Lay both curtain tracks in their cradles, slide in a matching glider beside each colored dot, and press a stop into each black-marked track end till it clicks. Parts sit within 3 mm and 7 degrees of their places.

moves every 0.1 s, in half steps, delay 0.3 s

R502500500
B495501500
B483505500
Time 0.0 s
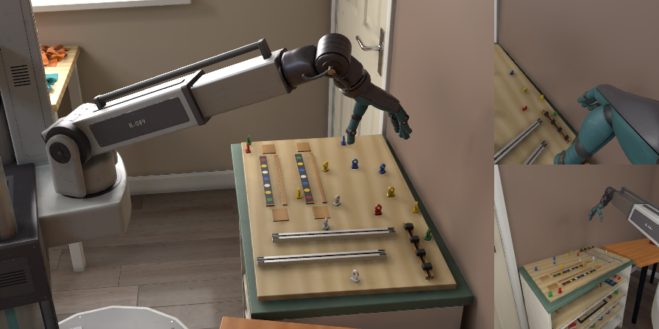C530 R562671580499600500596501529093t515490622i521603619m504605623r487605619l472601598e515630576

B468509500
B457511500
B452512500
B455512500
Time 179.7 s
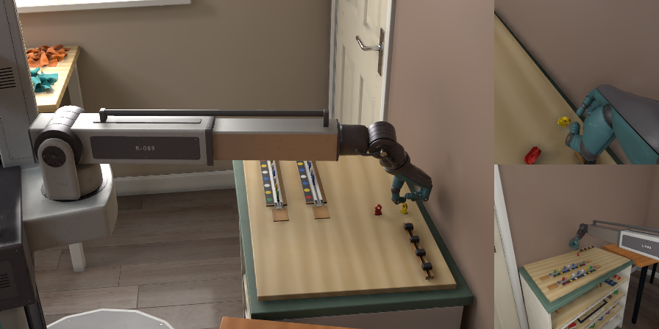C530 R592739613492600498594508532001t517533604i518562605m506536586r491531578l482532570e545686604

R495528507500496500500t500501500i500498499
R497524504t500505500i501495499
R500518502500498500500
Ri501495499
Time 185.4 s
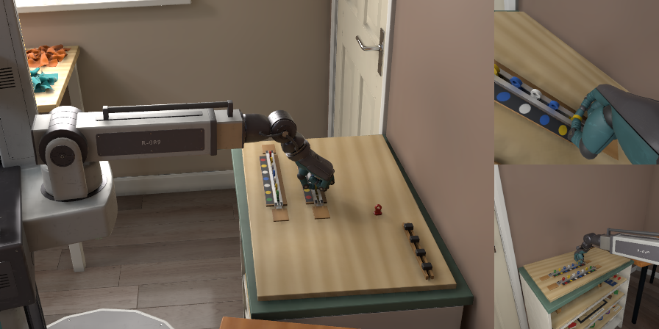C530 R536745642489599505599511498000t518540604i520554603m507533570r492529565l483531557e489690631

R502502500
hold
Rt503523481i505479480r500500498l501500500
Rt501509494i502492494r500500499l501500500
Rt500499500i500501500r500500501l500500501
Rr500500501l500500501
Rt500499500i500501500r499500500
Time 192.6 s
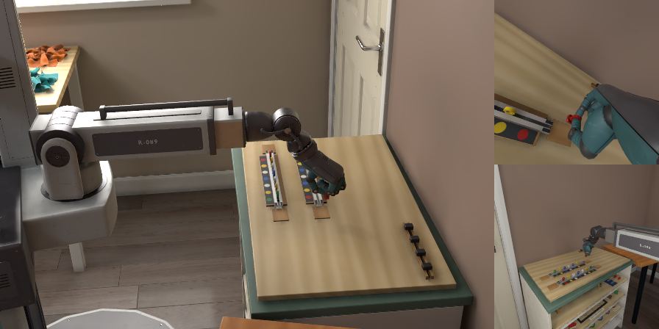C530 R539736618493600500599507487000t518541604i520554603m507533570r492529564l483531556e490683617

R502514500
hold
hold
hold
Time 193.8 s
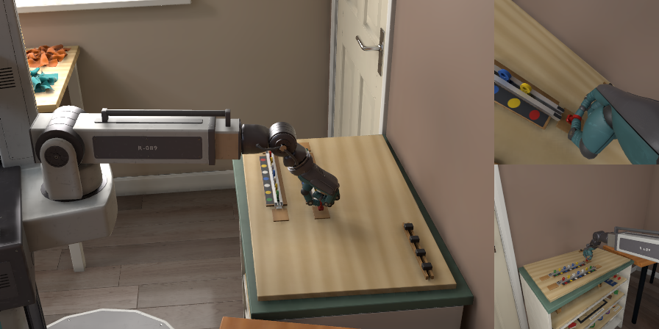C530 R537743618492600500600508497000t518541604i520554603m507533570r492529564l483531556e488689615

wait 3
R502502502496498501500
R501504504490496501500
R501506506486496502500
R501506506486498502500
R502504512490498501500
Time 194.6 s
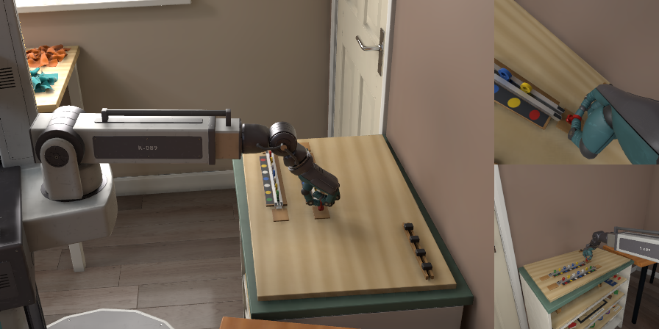C530 R537743618492600497600508498000t518541604i520554603m507533570r492529564l483531556e489689616

R500504518494498501500
R499502526
R498502534
R500502530
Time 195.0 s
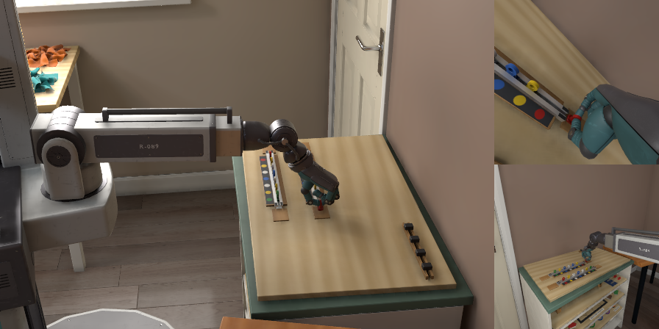C530 R537744620491599488600509500000t518541604i520554603m507533570r492529564l483531556e489690621

R501502522
R502502512
R501502504
hold
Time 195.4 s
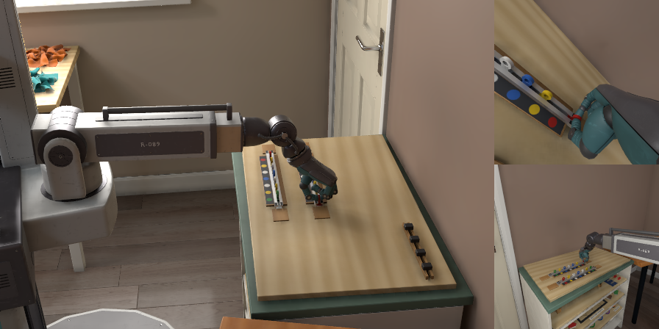C530 R537745627491599488600509500000t518541604i520554603m507533570r492529564l483531556e489690626

hold
R501502504
R502502512
R501502522498502500500
R500502528498504500500
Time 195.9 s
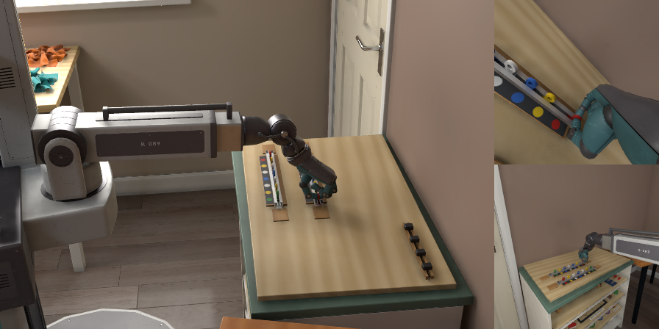C530 R536745628491599488600509500000t518541604i520554603m507533570r492529564l483531556e489690627

R499502524
R500502514
R501502508
hold
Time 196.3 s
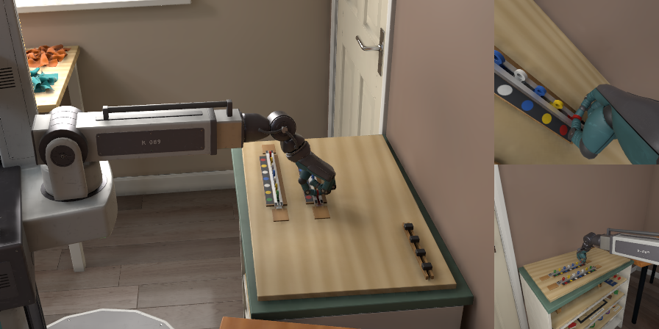C530 R536745633491599487600509498000t518541604i520554603m507533570r492529564l483531556e489690632

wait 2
Rt502517487i503484487r500500499
Rt499500500i500499500r500500501
Rt500499500i500501500r499500500
Rr500500499
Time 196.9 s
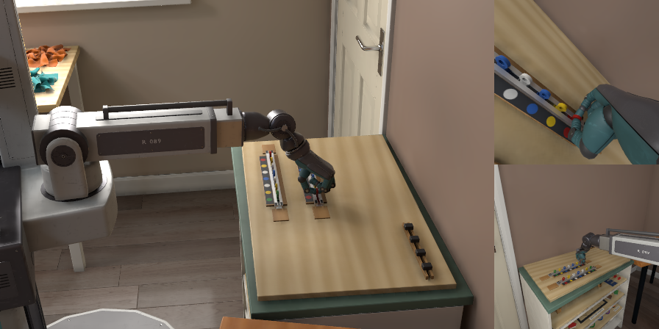C530 R536745634491599487600509498000t518541604i520554603m507533570r492529564l483531556e489690633

Rt501499500i500502500r500500499
Rt500499501
Rt499495500i499505502m500500501r500500501
Rt500492501i499508502m500501508r500500503l500500502
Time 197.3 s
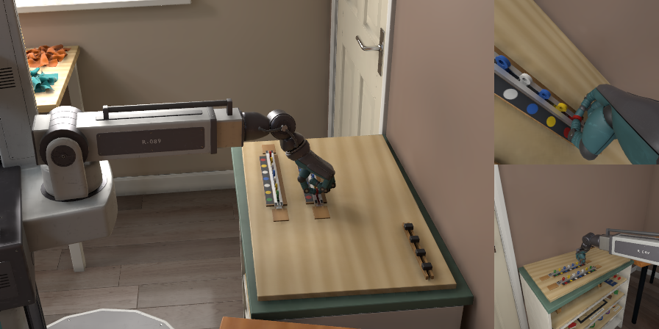C530 R536745634491599487600509498000t518539605i520555603m507533570r492529565l483531556e489690633

Rt500494500i499506501m500501511r499501509l499500507
Rt500498499m499502511l499500511
Rt500501499m499503508r500502508l499501507
Rm500501503r500501503l500501504
R502494500m500501503r500501503l500501502
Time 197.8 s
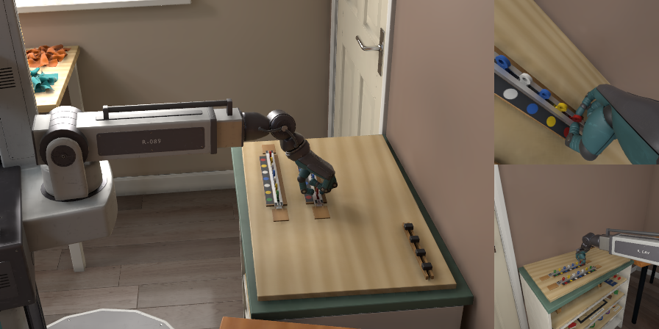C530 R536745634491599487600509498001t518532605i519562605m507533577r492529569l483531559e489690633

R502482500m500501503l500501505
R503472496
R509470491502500500500l500500502
R523472475t500497500i499503500l500500501
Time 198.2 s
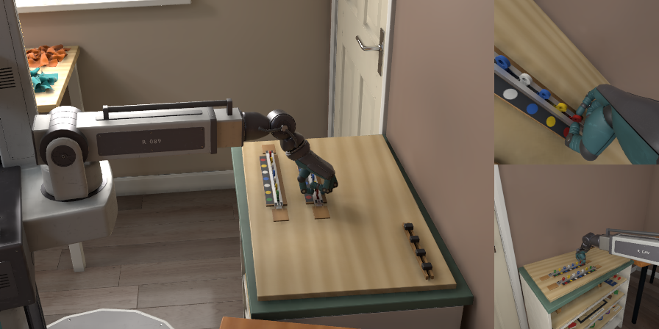C530 R536744634491599487600509498001t518533604i519563605m506535584r491531576l482532567e489690633

R545478454502498500500t500493500i499507501
R562486436504498498500t500493500i499507500
R575490422505498495500
R582494415505496495500
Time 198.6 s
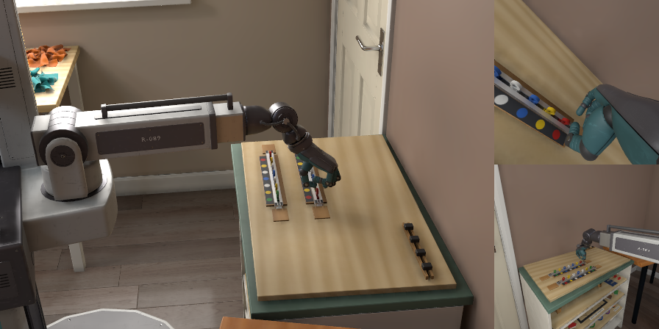C530 R539738631491599488600509498002t518532604i518563605m506536587r491531578l482532570e491685631

R584498415505496495500
R584500415505496495500
R584500413505496493500
R584502413505496493500
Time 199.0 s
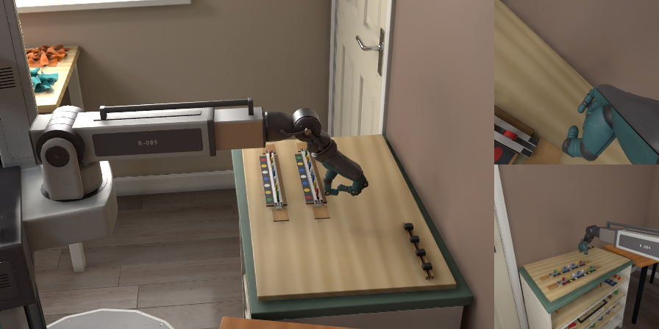C530 R554735615493599492600507501012t518526604i518570605m506536587r491531578l482532570e505683616

R582506415505496495500
R577510422503498496500
R566512431503498496500
R550512447
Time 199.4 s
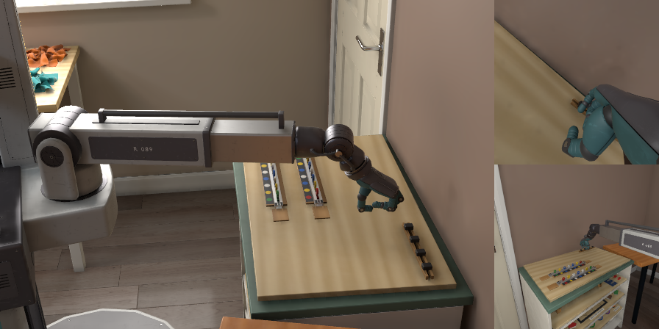C530 R573736596497600496600503504013t518526604i518570605m506536587r491531578l482532570e522684597

R534508465502498498500
R518504484
hold
hold
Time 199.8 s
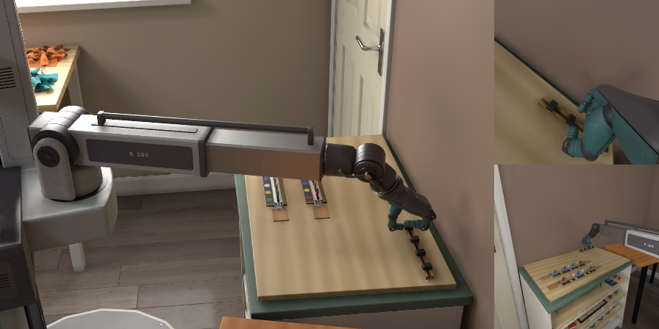C530 R588738581499600500600501506013t518526604i518570605m506536587r491531578l482532570e536686582

hold
hold
hold
hold
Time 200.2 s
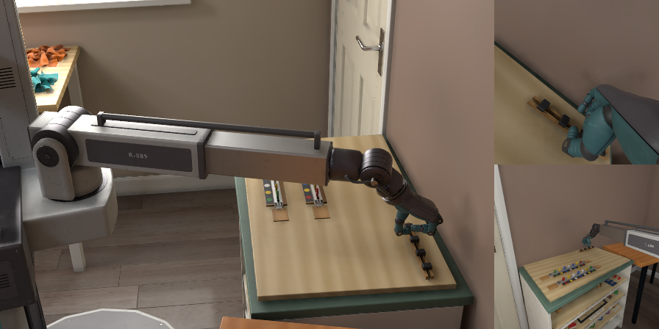C530 R590739579500600500600500507013t518526604i518570605m506536587r491531578l482532570e538687579

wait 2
R501508506
R501516510
R502526512
R500532512500502498500t500502500i500499500
R499530508t500505500i500496500
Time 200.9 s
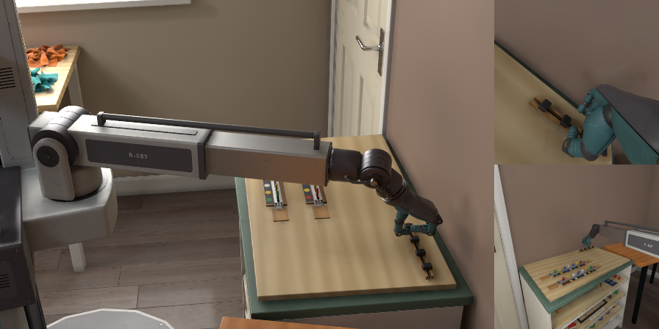C530 R590740580500600500600500507013t518526604i518570605m506536587r491531578l482532570e538688580

R501522504500500500500i500496500
R502510500i501495500
Rt500502500
R500500500
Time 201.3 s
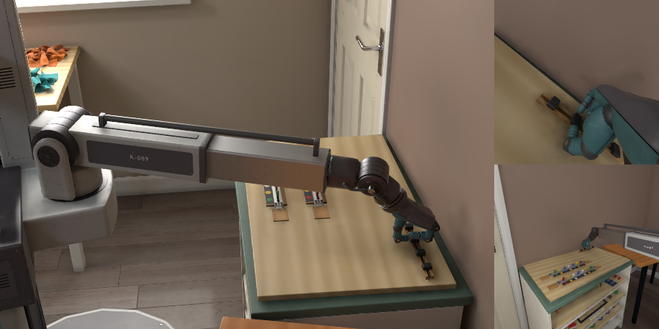C530 R590746581501600500600499506009t518529604i518568605m506536587r491531578l482532570e538693582

Rt500502498i500495498m500500499r500500499
Rt501511494i502486492m500499496r500499496l501500497
Rt502519489i504480486m500498496l502499496
Rt501515492i503485490m500498496r500499496
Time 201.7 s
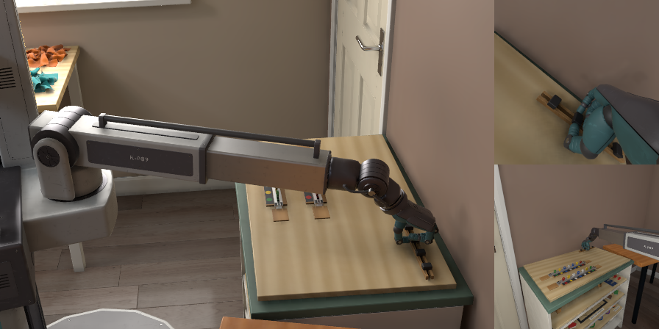C530 R590747581501600500600499506005t518531604i518565605m506536587r491531578l482532570e538694582

Rt501514494i503488494m500498496r500499496l502500496
Rt500510496i500493498m500498496r500499496l501499496
R500490502t500506498i497495499m500499496r500499496l501499496
R500476502t500503498i497495498m500499496r500499496l501499496
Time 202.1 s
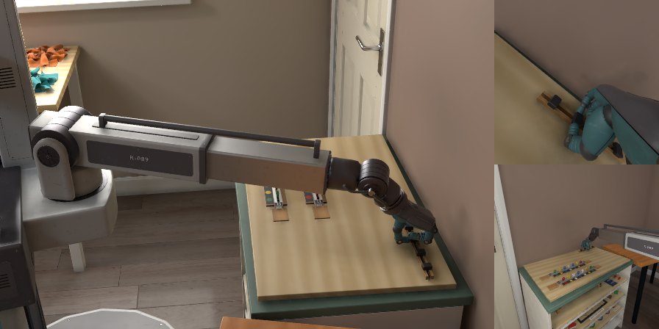C530 R590747581501600500600499506001t518531604i521561603m506534582r492530574l483531566e538694582

R497462508t501502498i500496497m500499496r500499496
R490452519t501501499i501496498m500500496r500500496l500501499
R479454543t500500499i501496498m500501499r500501498l500501501
R466462569i500497499m500501502r500501500l500501503
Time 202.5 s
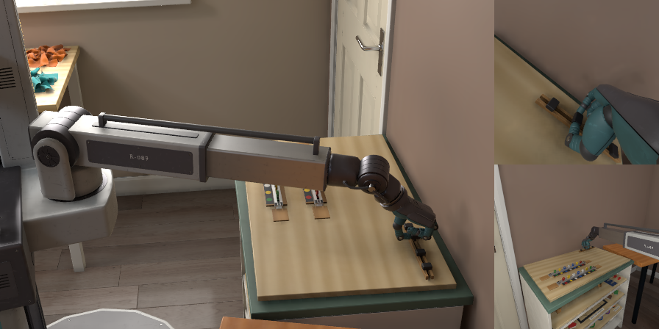C530 R590743582501600500600499506000t518533604i518564606m506533577r492529570l484530560e538692582

R457476590t499500500m500501504r500501502l500500505
R452488599m500501505r500501502l500500505
R451494603502500502500m500501504r500500502l500501505
R451498605m500501504r500500502
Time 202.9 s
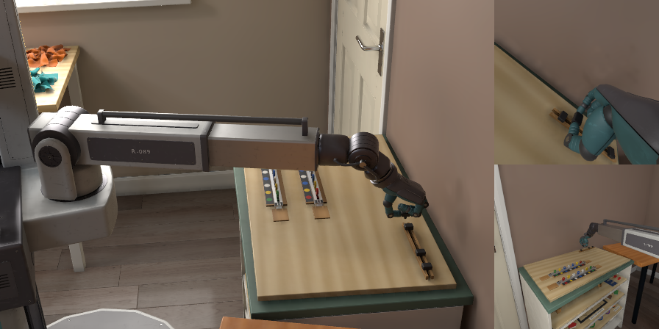C530 R584734593501600500600499506002t518532604i518564605m506533576r492529569l483531561e533684590

R451500603t500500499l500501503
R451502603i500498499m500501502r499500501
R451502603m500501502r499500501l500500502
R451500603502500502500
